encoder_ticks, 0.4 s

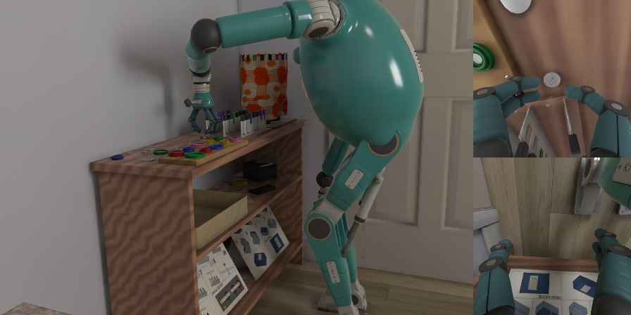R joints 12 6 -17 36 4 -24 -74, 107 -232 265, 0 1 -100, -3 100 1, 126, tips 0 -75 146, 12 74 147, -12 74 147. L joints 90 56 -81 102 -100 74 44, 480 154 748, 0 -1 -100, 92 -39 0, 33, tips 0 26 129, 12 -24 131, -12 -25 131. Torso joints 417. Base. Camera -175 1651 995, 33 -92 -20, -94 -33 -3
2181,2113,1850,2454,2094,1776,1207,126,0,-75,146,12,74,147,-12,74,147,3074,2689,1125,3211,906,2884,2551,33,0,26,129,12,-24,131,-12,-25,131,417,0,0,2048

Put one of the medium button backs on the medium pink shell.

2183,2113,1850,2449,2094,1779,1207,126,0,-75,146,12,74,147,-12,74,147,3059,2672,1102,3192,886,2855,2547,33,0,25,129,12,-24,131,-12,-24,131,417,0,0,2048
